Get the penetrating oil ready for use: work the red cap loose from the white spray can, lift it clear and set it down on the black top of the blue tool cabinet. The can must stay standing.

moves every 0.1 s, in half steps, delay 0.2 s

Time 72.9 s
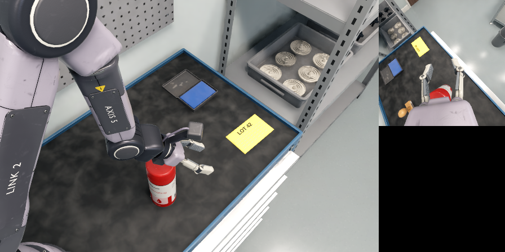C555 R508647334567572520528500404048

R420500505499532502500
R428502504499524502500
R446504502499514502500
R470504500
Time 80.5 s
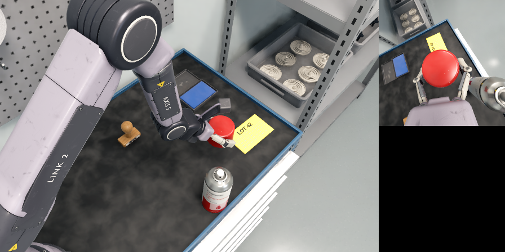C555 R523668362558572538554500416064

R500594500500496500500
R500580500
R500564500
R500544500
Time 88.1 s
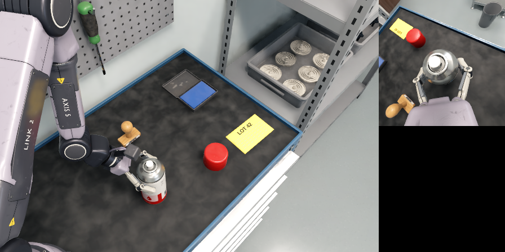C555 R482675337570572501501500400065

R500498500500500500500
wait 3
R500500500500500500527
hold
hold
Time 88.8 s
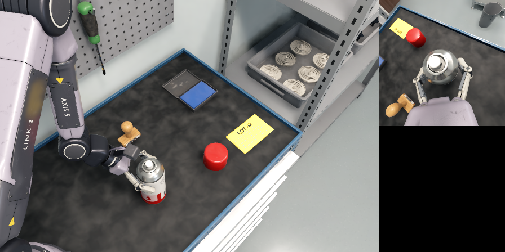C555 R482675337570572501501500400065

R500500500
hold
hold
hold
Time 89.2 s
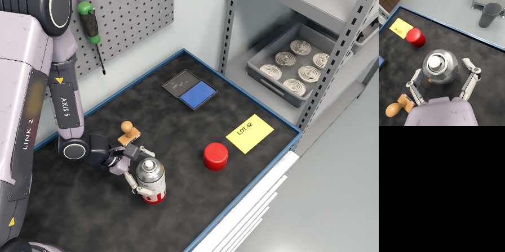C555 R482675337570572501501500400087

hold
R500494500
R496480499
R492462499499500502500
R487438500
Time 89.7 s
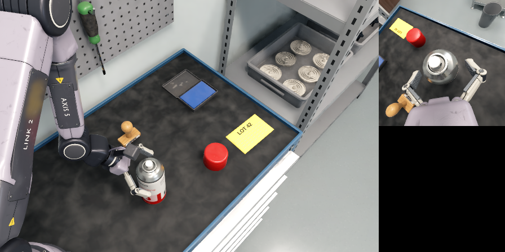C555 R482675337570572501501500400092

R485422501
R481418500
R479424499
R484440498
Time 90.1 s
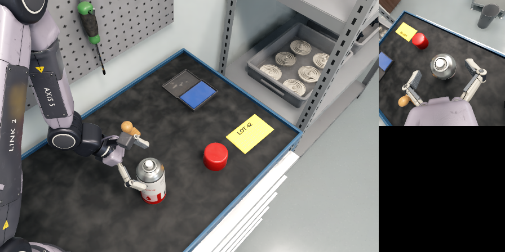C555 R479663337569572501501500400092

R489460500
R496480501
hold
R500500500
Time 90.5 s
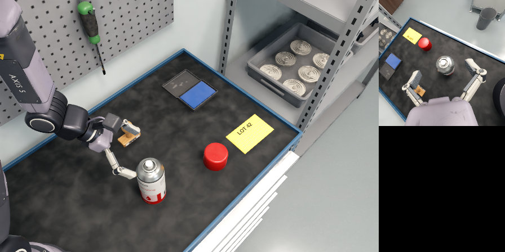C555 R476650337569572501501500400092

hold
hold
hold
hold
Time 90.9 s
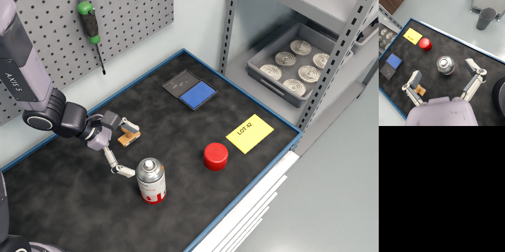C555 R476649337569572501501500400092

hold
hold
hold
hold
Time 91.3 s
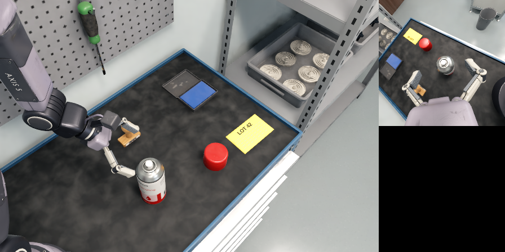C555 R476649337569572501501500400092

done
